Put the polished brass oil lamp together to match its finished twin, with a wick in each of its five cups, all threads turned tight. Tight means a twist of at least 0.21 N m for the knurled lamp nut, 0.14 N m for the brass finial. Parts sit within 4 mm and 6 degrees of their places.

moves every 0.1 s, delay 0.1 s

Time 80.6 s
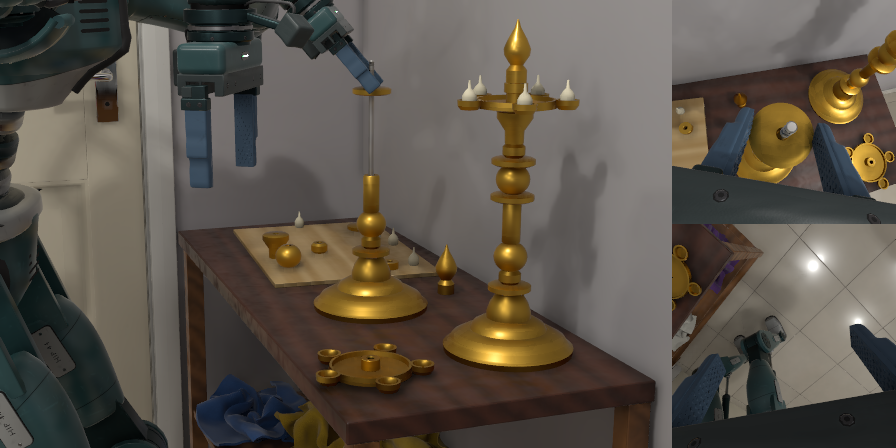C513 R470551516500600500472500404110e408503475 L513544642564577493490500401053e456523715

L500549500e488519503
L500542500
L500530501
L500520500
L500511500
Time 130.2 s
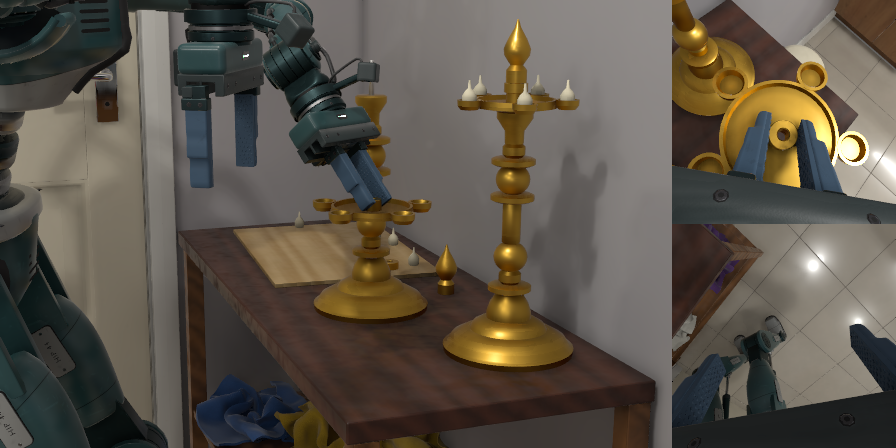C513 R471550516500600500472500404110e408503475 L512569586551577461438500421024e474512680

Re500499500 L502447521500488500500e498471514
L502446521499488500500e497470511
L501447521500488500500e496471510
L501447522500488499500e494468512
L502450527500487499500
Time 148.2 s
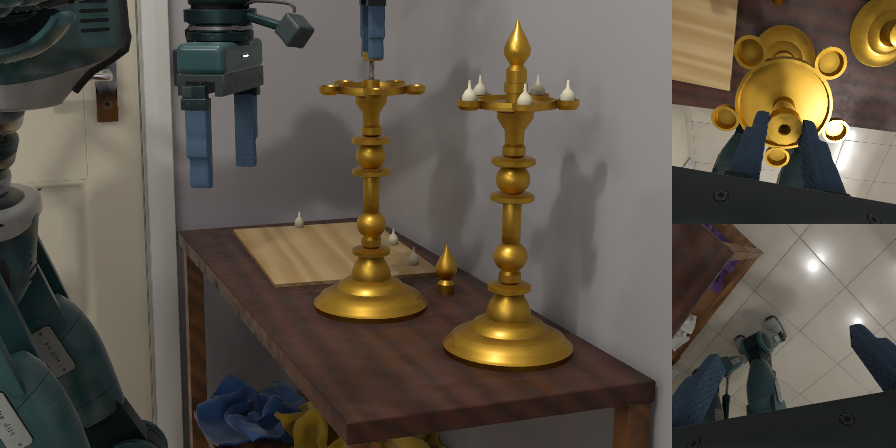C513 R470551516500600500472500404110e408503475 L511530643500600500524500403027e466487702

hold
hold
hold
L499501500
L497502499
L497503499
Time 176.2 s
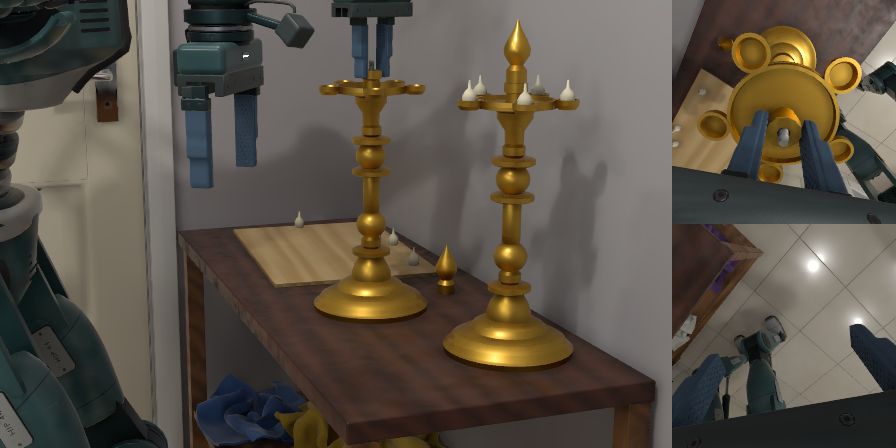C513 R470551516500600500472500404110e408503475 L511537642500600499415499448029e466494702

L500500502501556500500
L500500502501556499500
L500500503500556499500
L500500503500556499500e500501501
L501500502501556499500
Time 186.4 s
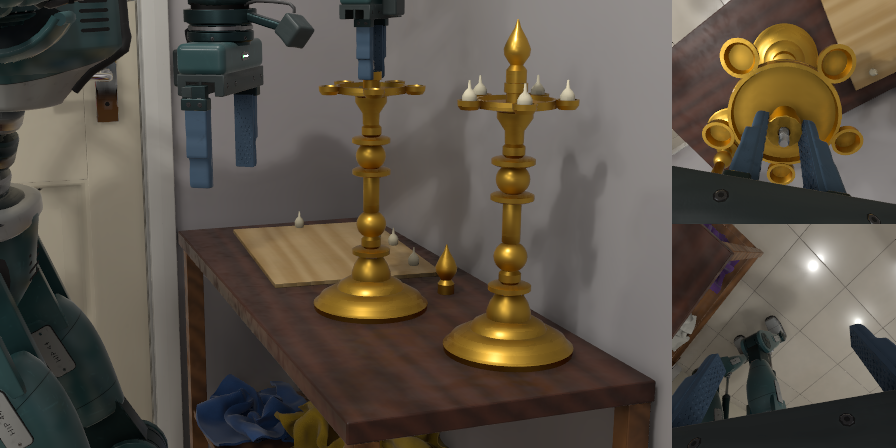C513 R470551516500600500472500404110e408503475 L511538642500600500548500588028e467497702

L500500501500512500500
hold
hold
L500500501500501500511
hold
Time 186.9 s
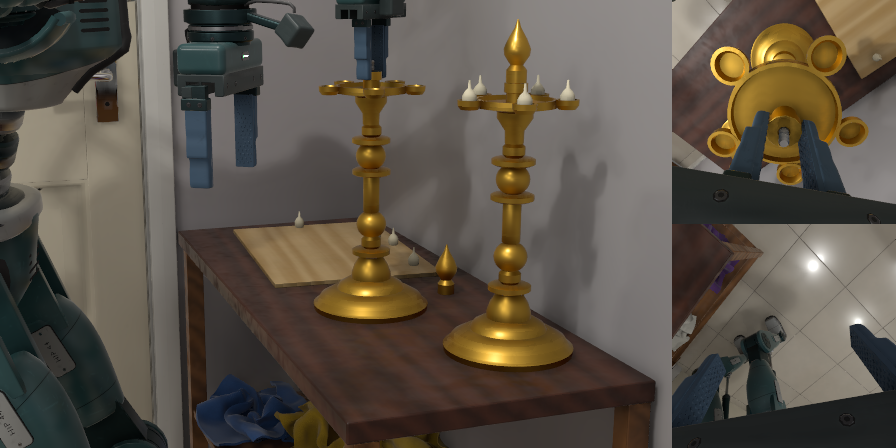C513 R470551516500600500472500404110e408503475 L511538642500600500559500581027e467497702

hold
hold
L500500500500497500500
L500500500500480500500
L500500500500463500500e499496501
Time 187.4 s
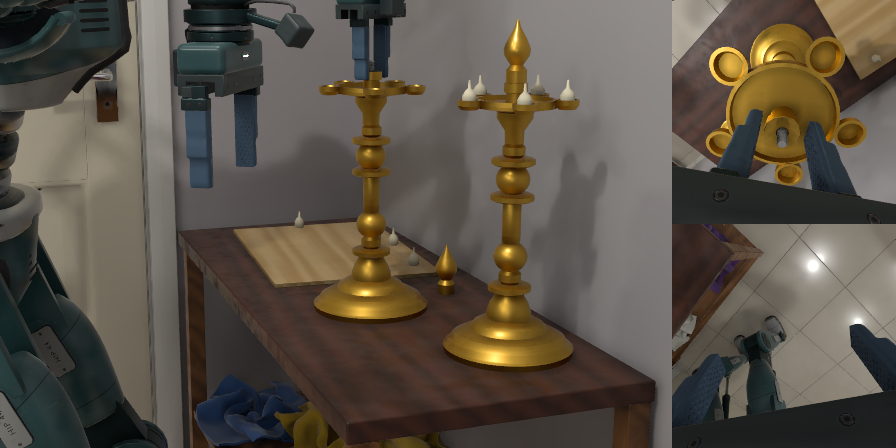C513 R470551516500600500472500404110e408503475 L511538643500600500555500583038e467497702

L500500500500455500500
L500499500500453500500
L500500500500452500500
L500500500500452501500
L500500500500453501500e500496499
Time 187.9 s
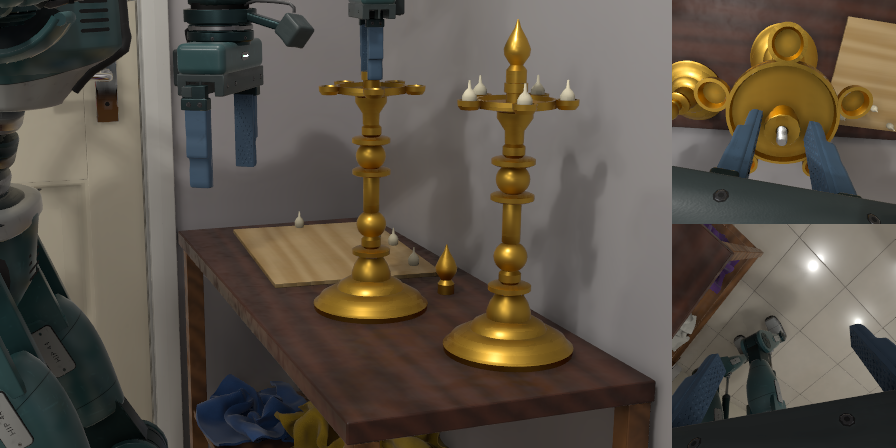C513 R470551516500600500472500404110e408503475 L511538643501600501475500597038e467497702

L500500499500453500500
L500500500500452500500
L500500500500452500500
L500500500500453500500
L500500500500456500500e499496501
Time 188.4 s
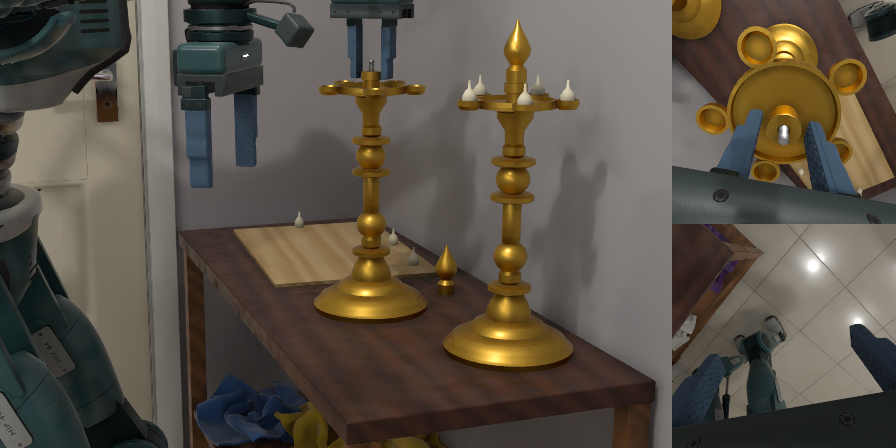C513 R470550516500600500472500404110e408503475 L511538643500600501410500543038e467496702

L500500500500472500500
L500500500500489500500
hold
L500500500
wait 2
L500500499500500500483
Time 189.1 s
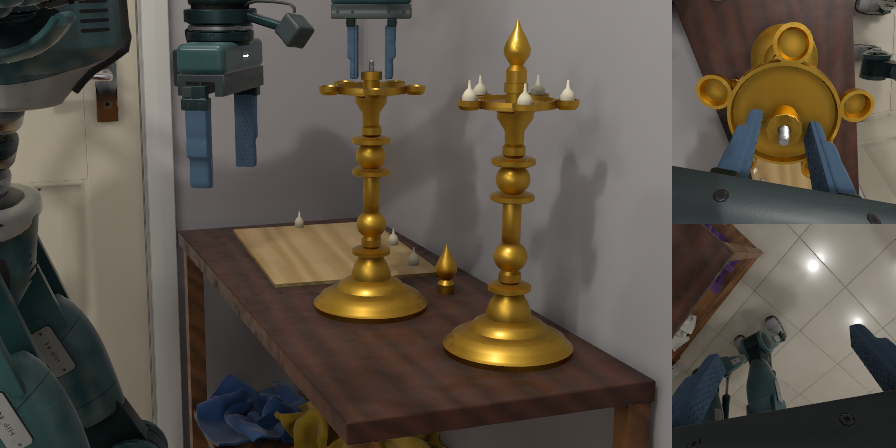C513 R470551516500600500472500404110e408503475 L511538643500600501401500511038e467495702

hold
hold
hold
L500500500500504500500
L500500500500521500500
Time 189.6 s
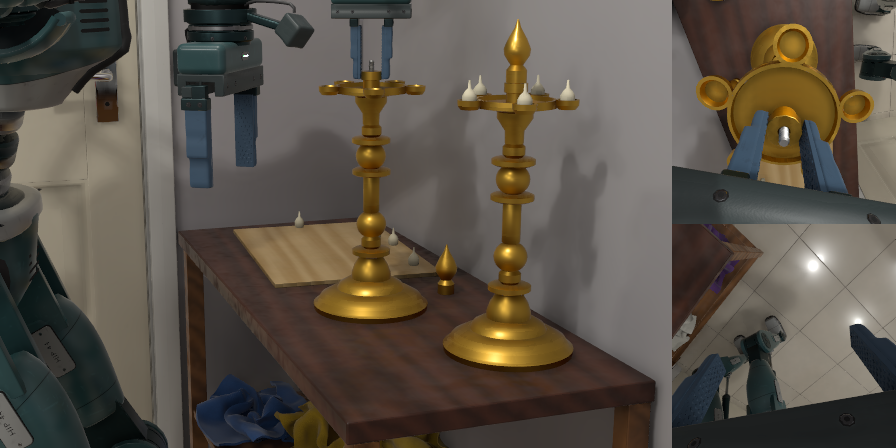C513 R470551516500600500472500404110e408503475 L511538642500600501401500511029e467495702

L500500500500537500490
L500500500500535500500
L500500500500491500500
hold
hold
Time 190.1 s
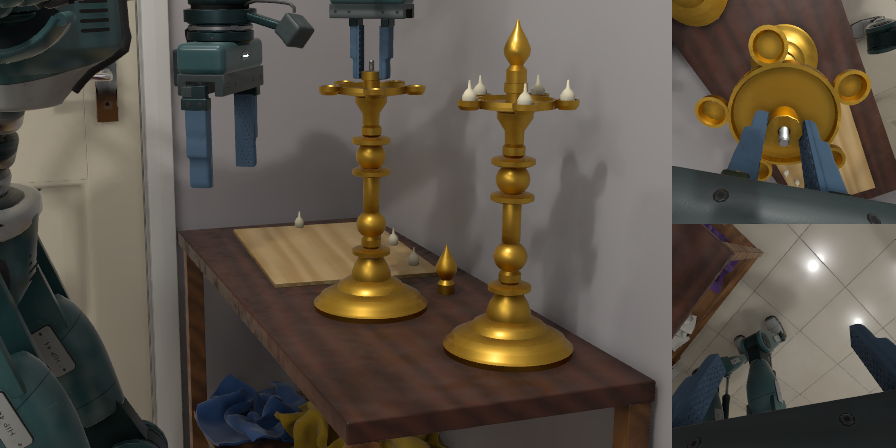C513 R470551516500600500472500404110e408503475 L511538642500600501405500531029e467496702

hold
hold
L500500500500508500500
L500500500500516500500
L500500500500520500500
L500500500500520500500e499497501
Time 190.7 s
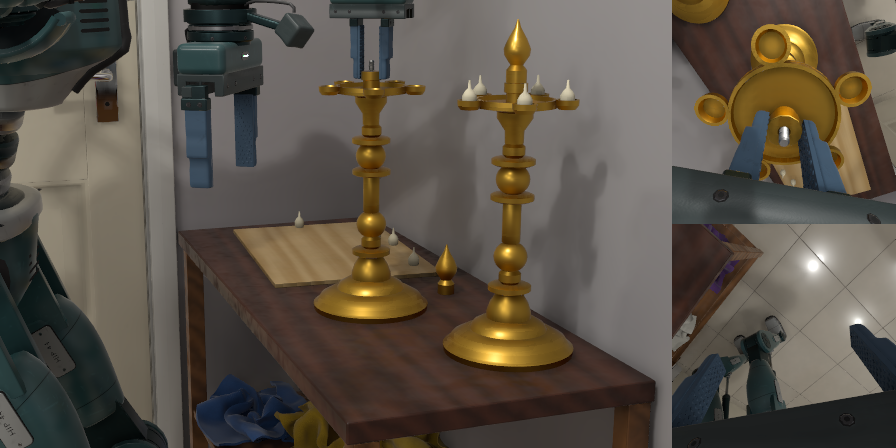C513 R470551516500600500472500404110e408503475 L511538642500600501408500539028e467496702

L500500500500520500500
L500500500500519500500
L500500500500513500500
hold
hold
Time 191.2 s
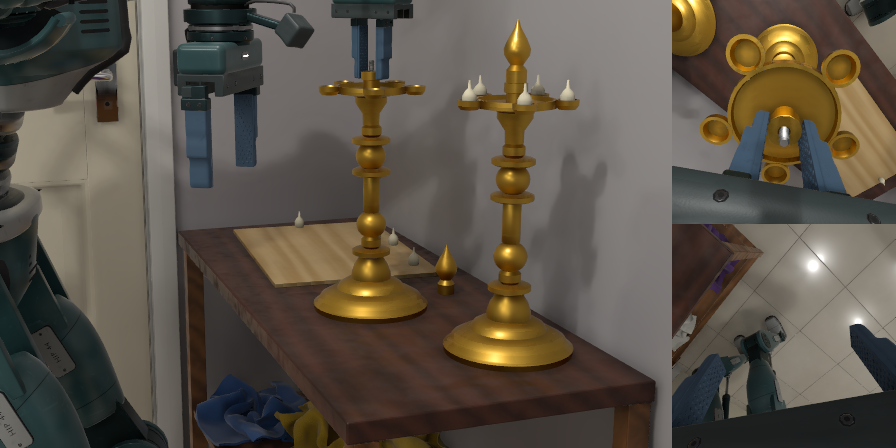C513 R470551516500600500472500404110e408503475 L511538642500600501424500565028e467496702

L500500500500501500510
hold
hold
hold
L500500500500497500500
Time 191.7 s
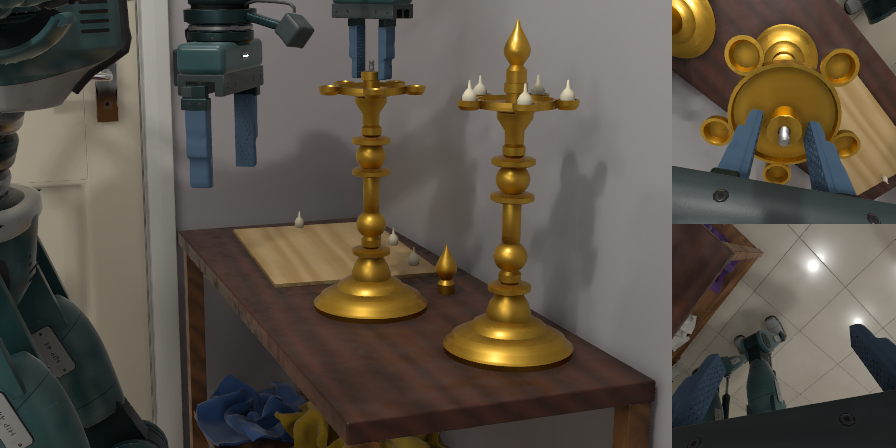C513 R470551516500600500472500404110e408503475 L511538642500600501425500566038e467496702

L500500500500479500500
L500500500500459500500
L500500500500449500500e500498500
L500500500500447500500
L500500500500446500500
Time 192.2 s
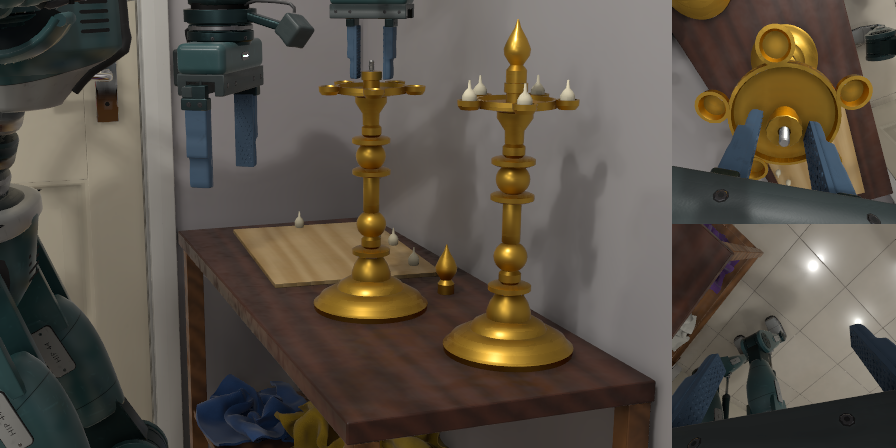C513 R470550516500600500472500404110e408503475 L511538642500600501403500522038e467496702

L500500500500447501500e500497499
L500500500500447501500
L500500500500447500500
L499500500500447500500e498497503
L500500500500447500500
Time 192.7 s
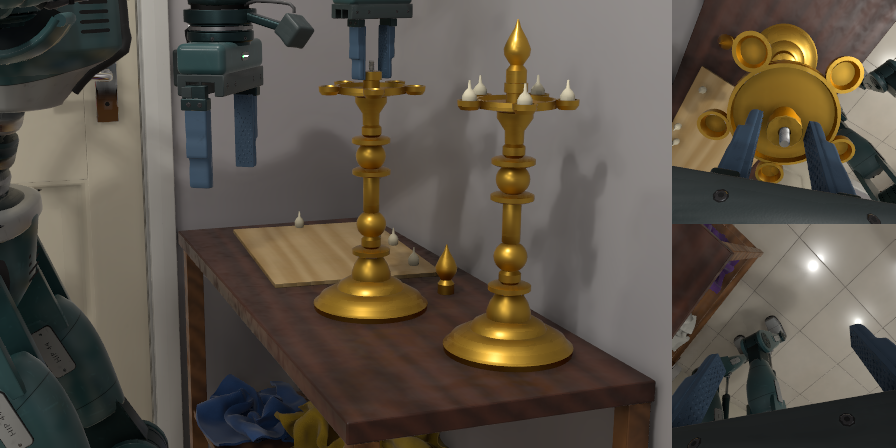C513 R470551516500600500472500404110e408503475 L511538642499600501427500432038e467495702

L500500500500447500500
L500500499500450500500
L500500500499468500500
hold
hold
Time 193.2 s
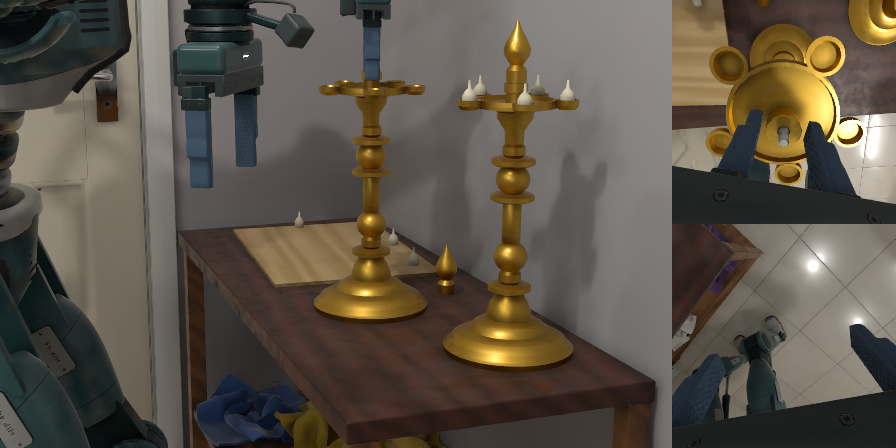C513 R470551516500600500472500404110e408503475 L511538642500600500504500400038e466494702

hold
L500489500501500500500e499491499
L500479502501500500494
L502476515
L503480531
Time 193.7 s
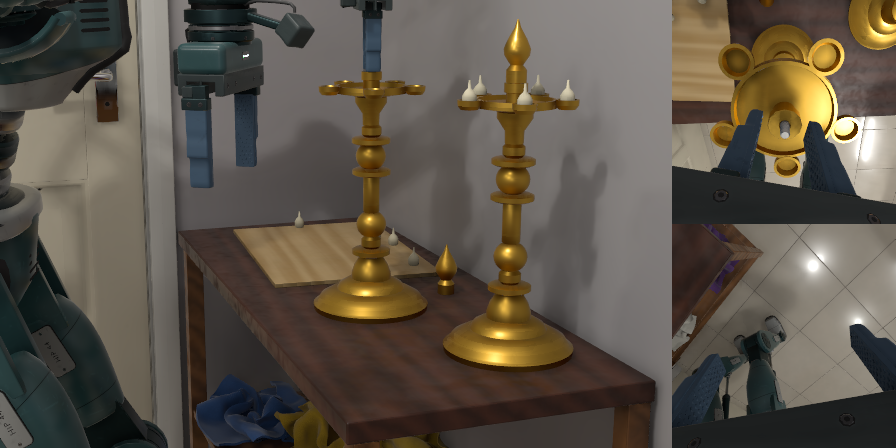C513 R470550516500600500472500404110e408503475 L511534643500600500505500400036e466491702

L504488546
L505497552
L505507553e479504530
L505515552
L504525547
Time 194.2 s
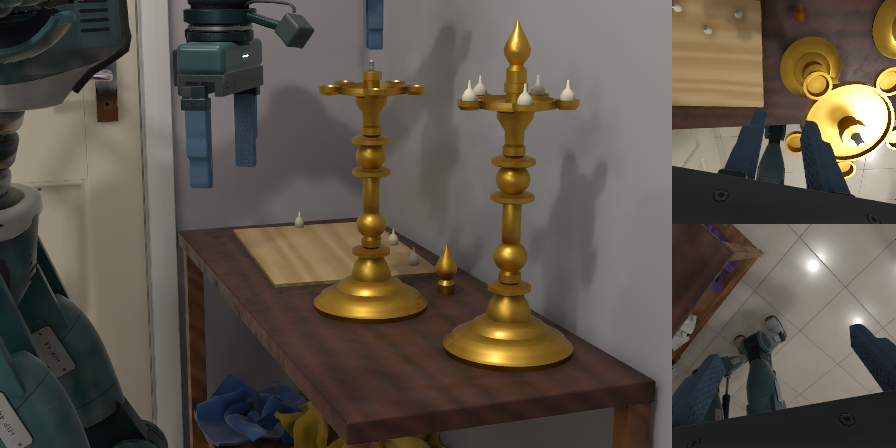C513 R470551516500600500472500404110e408503475 L513529665499600500505500400032e458491715

L504534542
L504541535501499499500
L503545529
L502548525
L502549524500500500500e490516509
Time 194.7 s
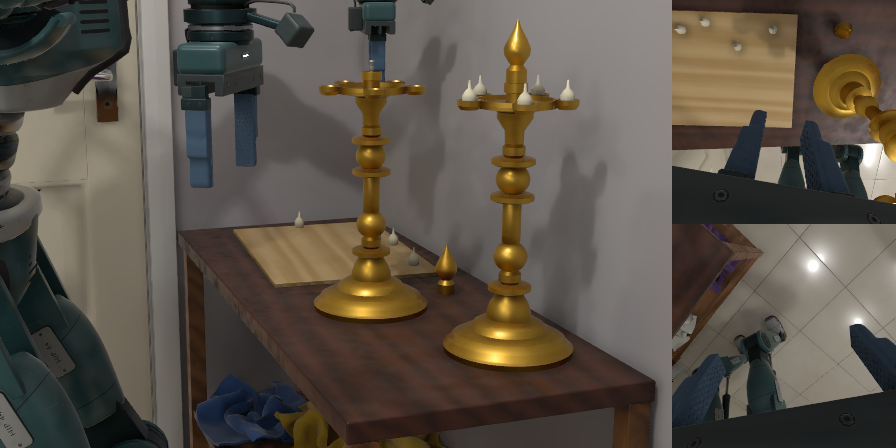C513 R470550516500600500472500404110e408503475 L514548687500600500506500400032e450500725

L502549523
L502549523
L502550523
L503549523
L503549523
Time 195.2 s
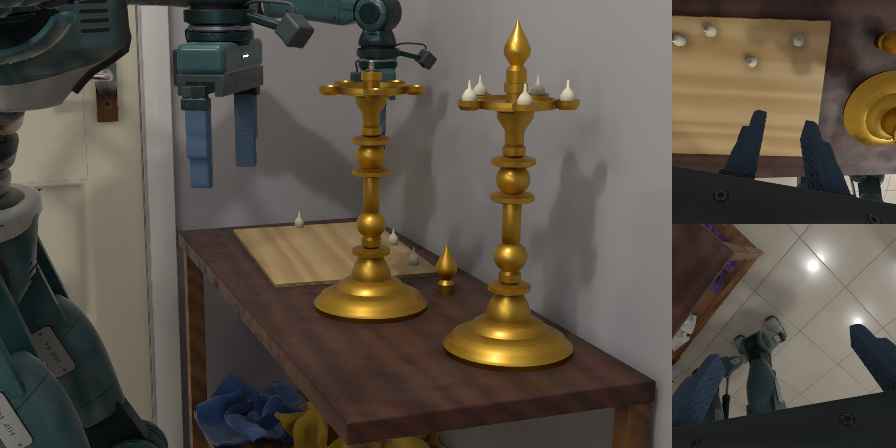C513 R470551516500600500472500404110e408503475 L515574699500600501506501400032e446510728

L502548522e500516497
L502545521500499500500
L502538518
L501526513
L501515507500500499500
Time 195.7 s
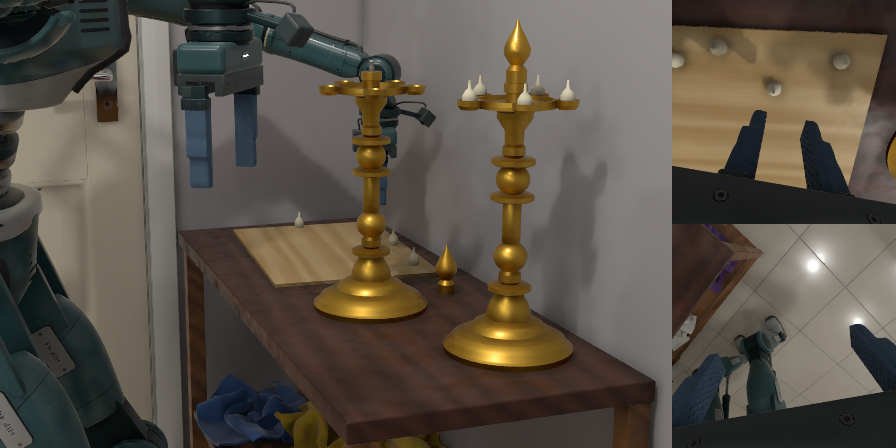C513 R470551516500600500472500404110e408503475 L516599711499600500506500400032e447519725

L501509504
L501506503
L500503502
hold
hold
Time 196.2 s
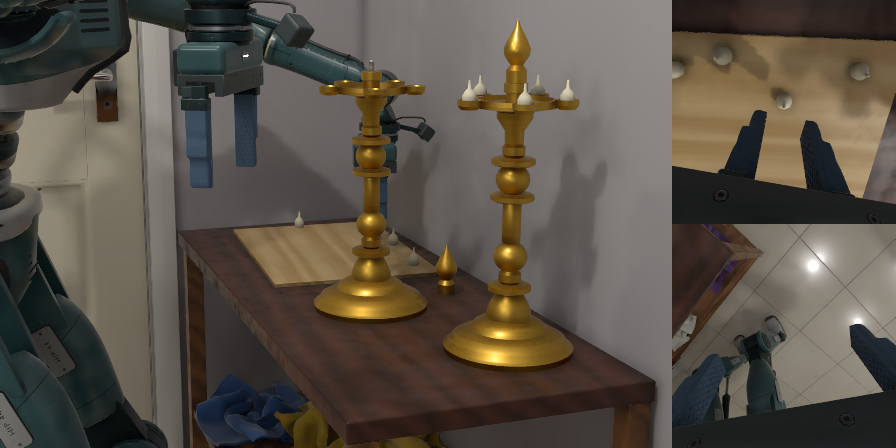C513 R470551516500600500472500404110e408503475 L516604713500600500506500400032e447521724

hold
L500507500
L500515500
L500524500
L501528500
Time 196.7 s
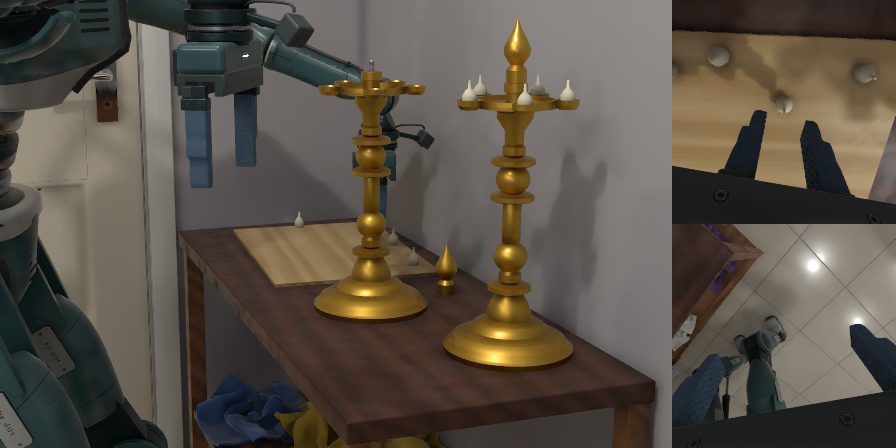C513 R470551516500600500472500404110e408503475 L516608713500600500506500400032e447523723

L500525500
L500518500
L500511500
L500507500
L500503500
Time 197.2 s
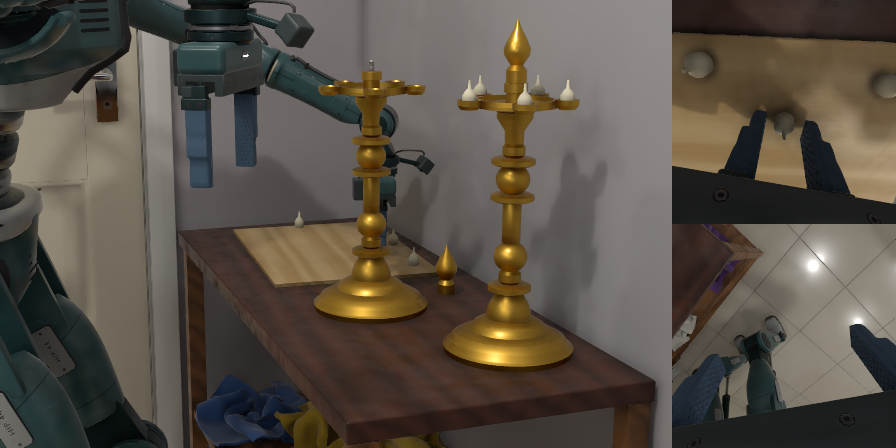C513 R470551516500600500472500404110e408503475 L516618713500600500506500400032e449529719

hold
L500500500
L500500501500500500483
hold
hold
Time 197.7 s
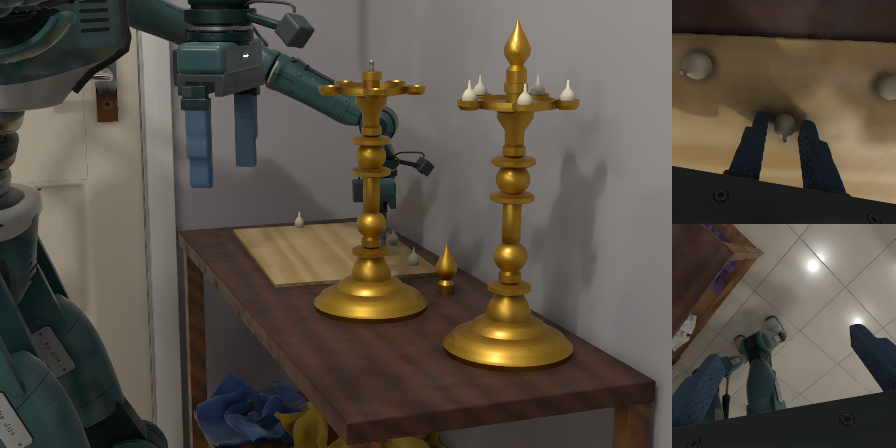C513 R470551516500600500472500404110e408503475 L516619713500600500506500400023e449530719

hold
hold
L500500500500500500496
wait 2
L500489499e500491505
L500476498
L498461493499500500500
L494454487
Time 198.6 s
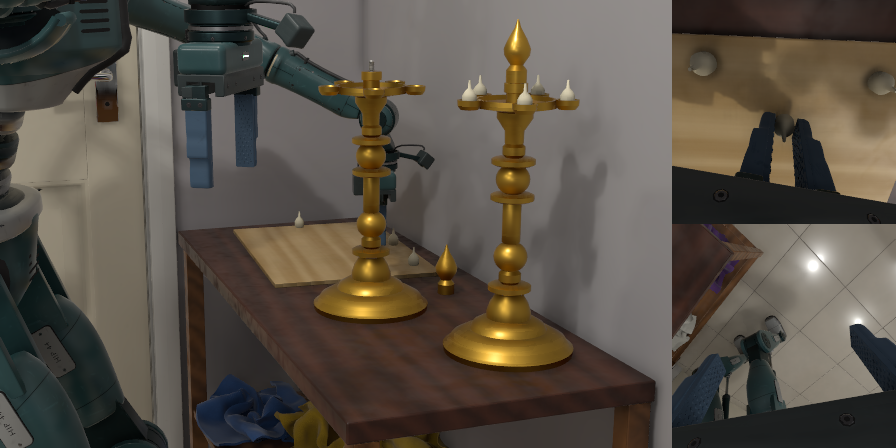C513 R470551516500600500472500404110e408503475 L516614713500600501506500400017e449526721

L492449483
L491448480
L491448479e492476511
L490449479e495477508
L490449479e496478506
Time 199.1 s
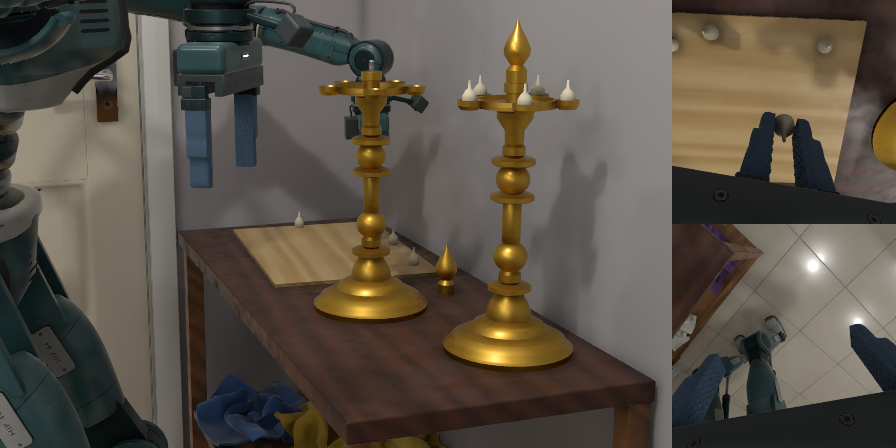C513 R470551516500600500472500404110e408503475 L513588704501600500506500400017e443514729

L490448478
L490448478
L490448479
L491449479
L491449478
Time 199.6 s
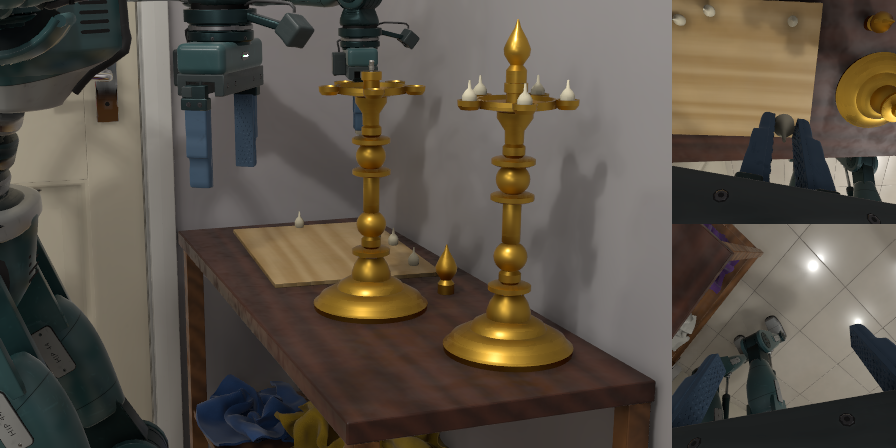C513 R470551516500600500472500404110e408503475 L508560693500600499507499400017e442504731

L491451475
L491454471e511480490
L491460464e515481486
L491467457e519482481
L493477451
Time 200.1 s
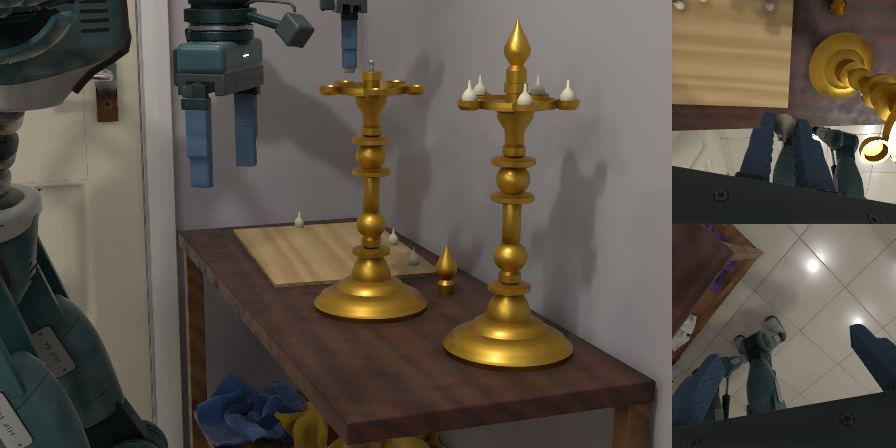C513 R470550516500600500472500404110e408503475 L503535678500600499507499400017e447495727

L495485447500500500500
L495493444
L496498444
L499502444e524493462
L504505445
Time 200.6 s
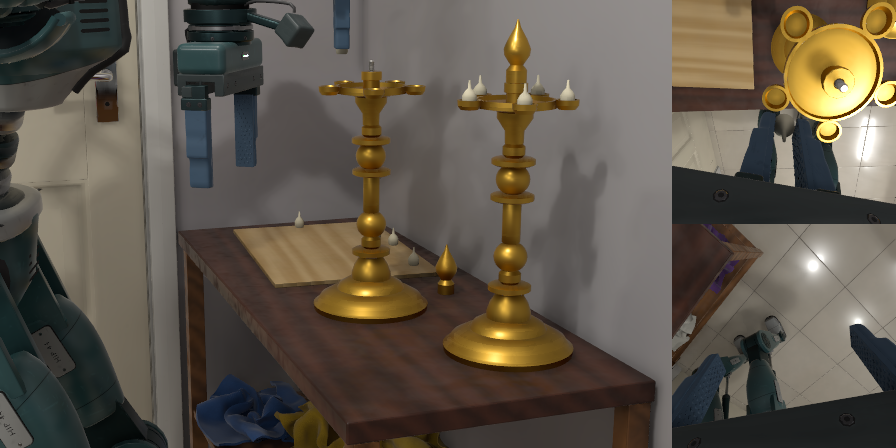C513 R470551516500600500472500404110e408503475 L500528650500600500507500400017e460490711

L514510451
L523515460
L525516476
L521514490
L513508499
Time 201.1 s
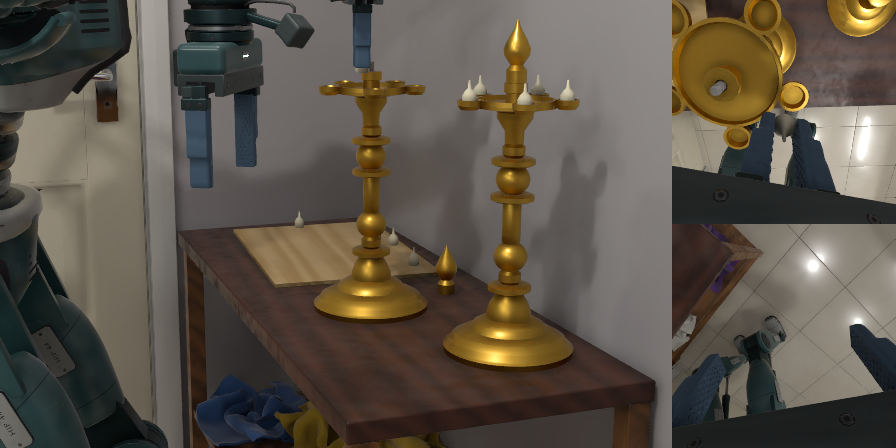C513 R471551516500600500472500404110e408503475 L508533627500600500507500400017e470490691

hold
hold
hold
L500504500
L500509500
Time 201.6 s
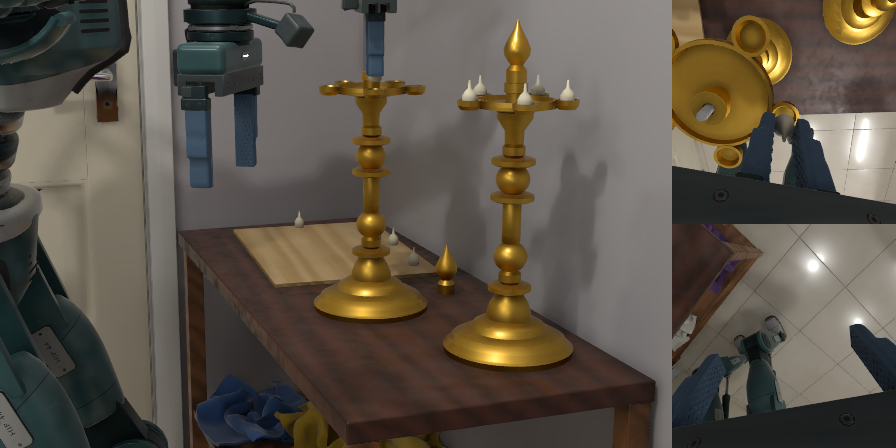C513 R470551516500600500472500404110e408503475 L512535627500600500507500400017e471491690

L500510500
L500507500
L500505500
L500503501500500500513
hold
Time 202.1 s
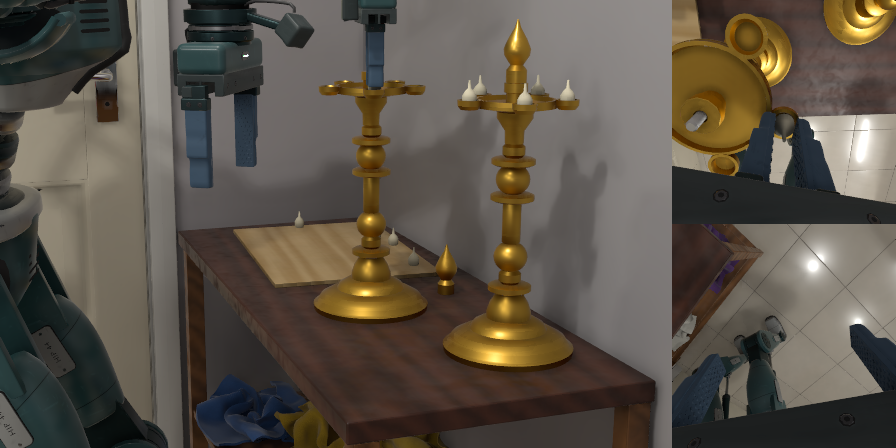C513 R470551516500600500472500404110e408503475 L512539626500600500506500400017e471493690

L500500500
hold
hold
hold
L500490500
L500478502
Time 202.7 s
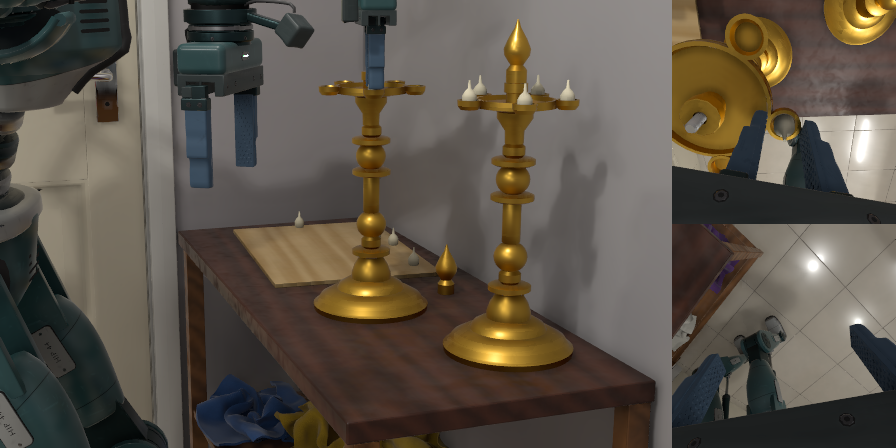C513 R470551516500600500472500404110e408503475 L512540627500600500506500400030e471493690

L499467510e495482506
L498465521500500500503e492480513
L498472537
L497484549
L498492555
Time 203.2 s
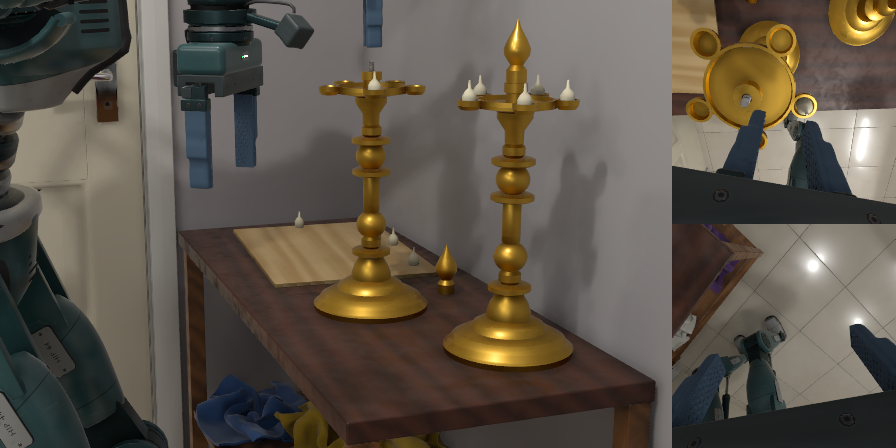C513 R470551516500600500472500404110e408503475 L511525635501600500506499400033e468486696

L499498556
L502509553
L505522548e483510528
L509535540
L512543531
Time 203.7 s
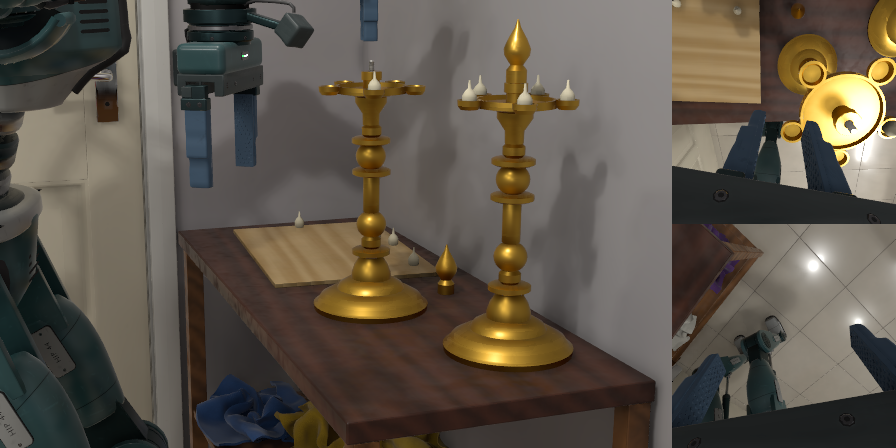C513 R470550516500600500472500404110e408503475 L511527663500600499506499400033e458490715

L513549525
L514551521
L514551519
L514551519e501519500
L514551519e502518498
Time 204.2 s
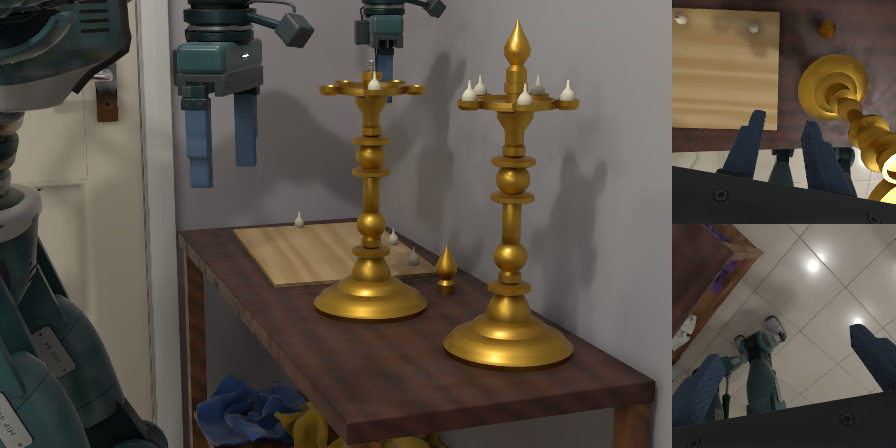C513 R470551516500600500472500404110e408503475 L517553677500600499506499400033e455502720

L513551518e502519497
L513552518
L514552518
L514551519
L513550519
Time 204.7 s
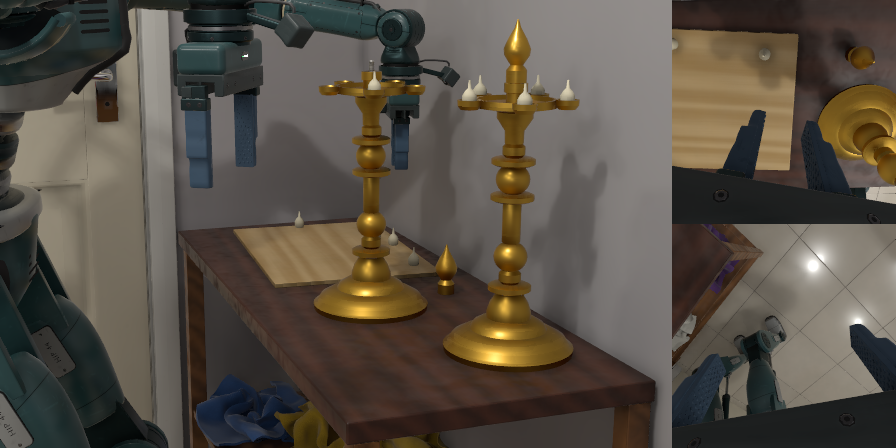C513 R470551516500600500472500404110e408503475 L524580687500600500506500400033e456513717

L512545516
L510537513
L507523508
L504512504
L503506502
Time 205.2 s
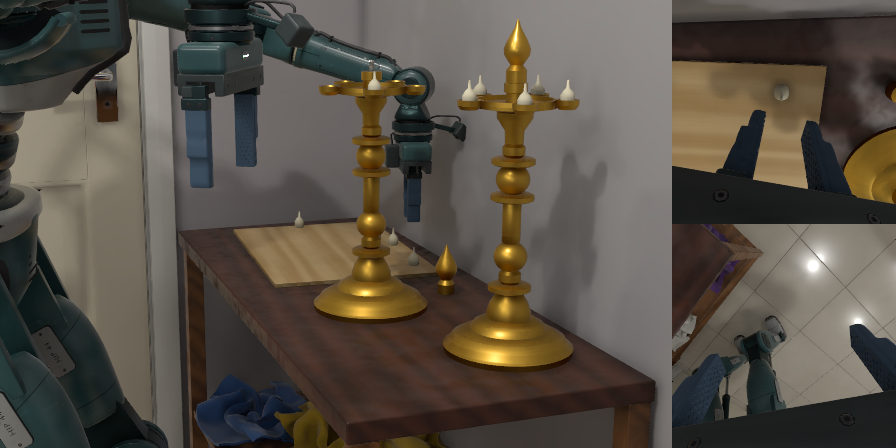C513 R471551516500600500472500404110e408503475 L529602695500600500506500400033e459523710

L502506502
hold
hold
hold
hold
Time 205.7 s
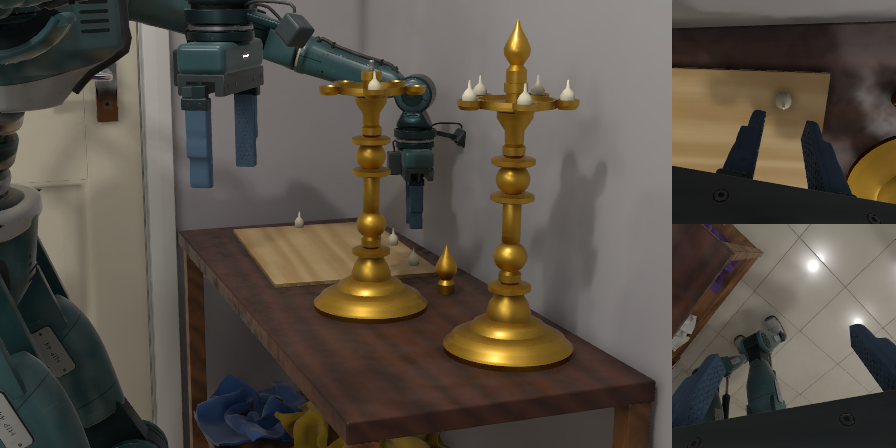C513 R470551516500600500472500404110e408503475 L530604696500600500506500400033e460525708

L500507501
L500515501
L500524500e506509487
L501528500501499500500
L501525500
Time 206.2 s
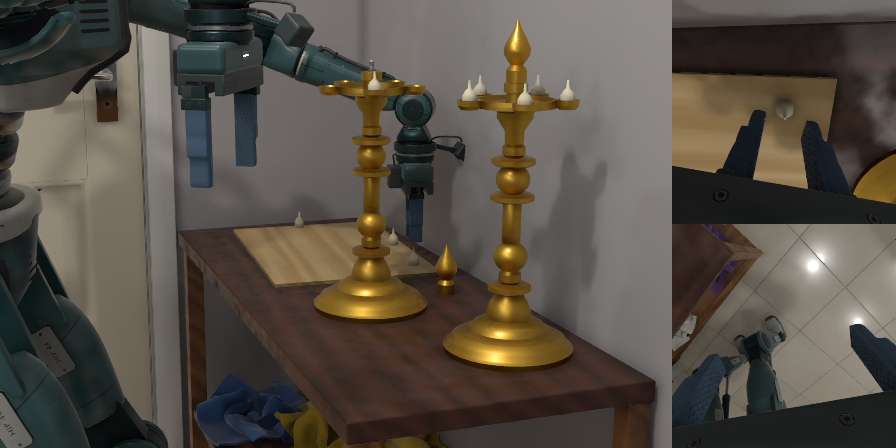C513 R470550516500600500472500404110e408503475 L530611696500600500506500400033e461527706

L500519500500500500500
L500511500
L500507500
hold
hold
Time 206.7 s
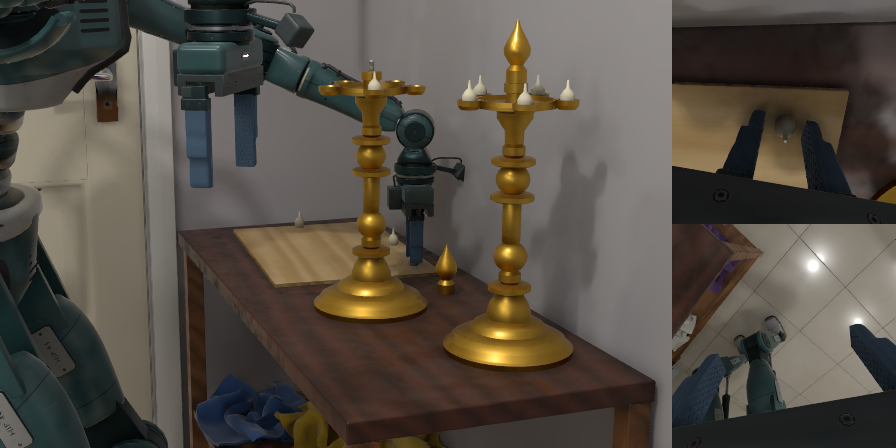C513 R470551516500600500472500404110e408503475 L530619696500600500507500400033e462532699

hold
L500500500500500500481
L500500500
hold
hold
hold
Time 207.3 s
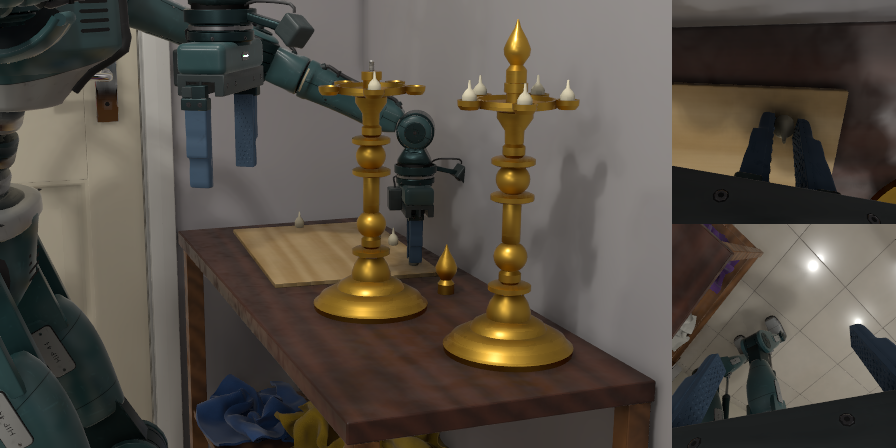C513 R470551516500600500472500404110e408503475 L530619696500600500507500400018e462532699

hold
L500500500500500500497
L500500500500500500497
L500500500500500500497
L500500500500500500497
L500500500500500500497
L500500500500500500497
L500500500500500500497
L500500500500500500497
L500500500500500500497
L500500500500500500497
L500494500500500500497
L499483500500500500497
L495471498500500500497
L486461493500500500497
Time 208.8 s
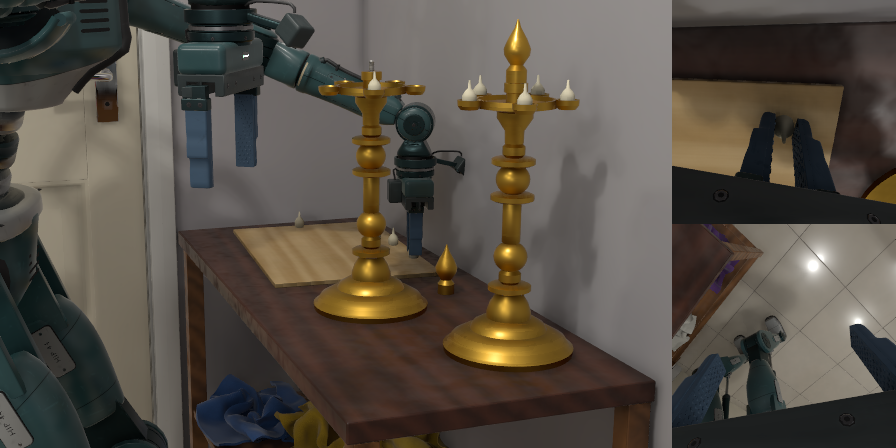C513 R470551516500600500472500404110e408503475 L530614696500600500507500400017e462530702

L478455489500500500497
L472454487500500500497e482472536
L470455486
L469455485
L469455485
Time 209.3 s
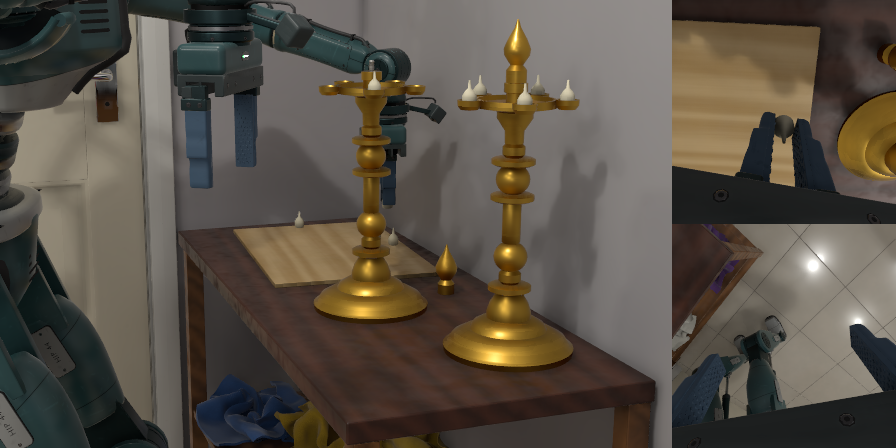C513 R470551516500600500472500404110e408503475 L518591690501600501507501400017e453517720

L469456485
L470456485
L470455485500500501497
L470456485e490482509
L470456485e492481507
